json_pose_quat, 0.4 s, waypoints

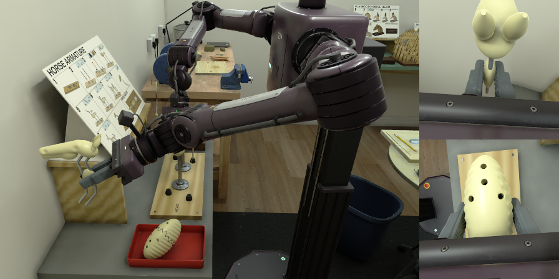R 430 -17 169, 4 42 -91, 100 -8 0, 57. L 612 352 293, 89 17 -42, 19 -98 0, 14. Base. Camera 390 921 705, -6 -87 -49, -100 6 2
{"right": {"position": [0.430, -0.017, 0.169], "rotation": [0.144, -0.716, -0.664, -0.159], "gripper": 0.057}, "left": {"position": [0.612, 0.352, 0.293], "rotation": [0.052, -0.838, -0.080, -0.538], "gripper": 0.014}, "base": [0.000, 0.000, 0.000]}

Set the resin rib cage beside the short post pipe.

{"right": {"position": [0.429, -0.017, 0.168], "rotation": [0.146, -0.716, -0.664, -0.160], "gripper": 0.080}, "left": {"position": [0.611, 0.352, 0.294], "rotation": [0.052, -0.837, -0.080, -0.538], "gripper": 0.000}}
